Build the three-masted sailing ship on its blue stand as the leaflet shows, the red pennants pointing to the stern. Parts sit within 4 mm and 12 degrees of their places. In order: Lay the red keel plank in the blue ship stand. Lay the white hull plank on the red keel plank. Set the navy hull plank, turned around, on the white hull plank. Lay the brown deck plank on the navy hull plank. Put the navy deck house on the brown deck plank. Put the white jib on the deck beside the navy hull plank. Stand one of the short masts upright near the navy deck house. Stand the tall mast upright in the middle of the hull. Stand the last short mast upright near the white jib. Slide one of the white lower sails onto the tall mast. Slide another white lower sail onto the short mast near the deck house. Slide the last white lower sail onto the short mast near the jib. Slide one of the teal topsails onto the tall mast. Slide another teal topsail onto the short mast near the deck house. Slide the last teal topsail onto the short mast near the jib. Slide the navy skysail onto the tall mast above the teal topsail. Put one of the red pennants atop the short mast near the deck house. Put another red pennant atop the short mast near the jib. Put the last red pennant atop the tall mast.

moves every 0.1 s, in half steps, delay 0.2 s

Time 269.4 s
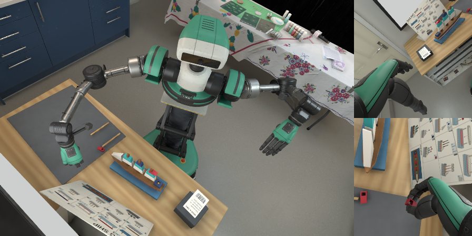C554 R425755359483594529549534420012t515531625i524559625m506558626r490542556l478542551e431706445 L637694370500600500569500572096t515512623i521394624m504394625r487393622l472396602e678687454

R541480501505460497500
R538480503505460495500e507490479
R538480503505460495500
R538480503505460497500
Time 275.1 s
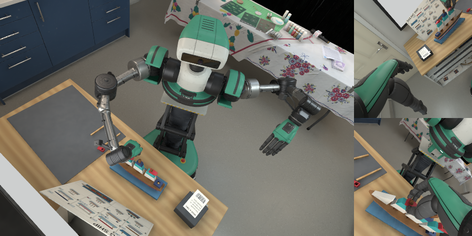C554 R483739361497600501543500590015t515529625i524560626m507559626r490542556l478542551e452688414 L637694371500600500569500572096t515512623i521394624m504394625r487393622l472396602e678687454

Rt500494499i500507499m500508499r500500503l501498502
Rt500496499i500506500r500499504l500499502
Rt500498499m500505500r500497504l500499504
Rt500501499r500499505l500499503
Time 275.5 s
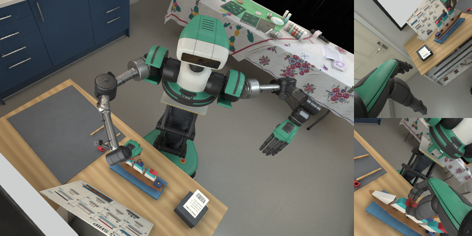C554 R483740361497600501543500590022t515527625i524564625m507563626r490542557l478542551e452688414 L637694370500600500569500572096t515512623i521394624m504394625r487393622l472396602e678687454

R500486500t500501500r500499505l501498505
R500462500r500500504l501499504e504478499
R483462510l501499503e491474510
R456492529501498504500r500500502l500500502e473478528
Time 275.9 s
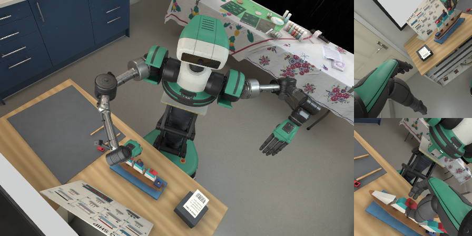C554 R483739361497600501543500590028t515525624i524568626m507568625r490540563l478540556e452687414 L637694370500600500569500572096t515512623i521394624m504394625r487393622l472396602e678687454

R432534544504498507500r500500501l500500501e460496538
R423560546504498507500e457512543
R423574546504498507500e459524542
R425580546504496507500e464526539
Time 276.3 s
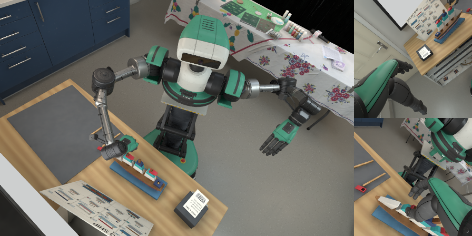C554 R476737366495600502542501591028t515525624i524568626m507568625r490540566l479539559e447683418 L637694371500600500569500572096t515512623i521394624m504394625r487393622l472396602e678687454

R426578544503496507500e469522536
R426578544503496507500
R428578543504498509500
R433580542504498509500
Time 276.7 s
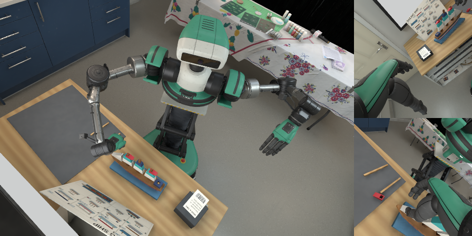C554 R458755376490599504540500592028t515525624i524568626m507568625r490540566l479539559e438689428 L637694370500600500569500572096t515512623i521394624m504394625r487393622l472396602e678687454

R449572531503498507500
R469558519501498504500
R488536509
R497516503
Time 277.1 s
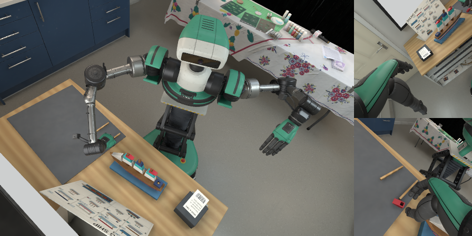C554 R446770384485599507538500592028t515525624i524568626m507568625r490540566l479539559e436695432 L637693371500600500569500572096t515512623i521394624m504394625r487393622l472396602e678687455

R500502500
hold
hold
R496512499502500500500
R494524501e507504487
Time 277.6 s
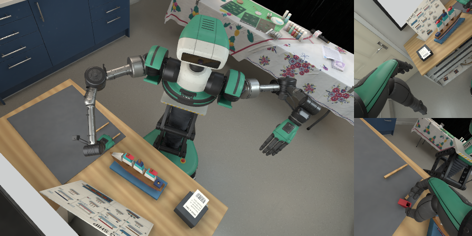C554 R445774385484598507538500593028t515525624i524568626m507568625r490540566l479539559e436696432 L637694370500600500569500572096t515512623i521394624m504394625r487393622l472396602e678687455

R494524499502498500500
R497512497
R497506495
R497502493
